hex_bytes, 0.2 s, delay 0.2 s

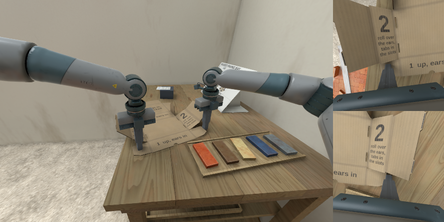R 202 370 506, 3 100 1, 92 -3 40, 0. L -114 373 371, -4 100 -1, 92 4 39, 0. Base. Head -8 28. Camera 388, 0 48 88, 100 0 0

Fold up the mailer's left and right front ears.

80873C7068917FD805FFF800800800800800800FFF800800800800800
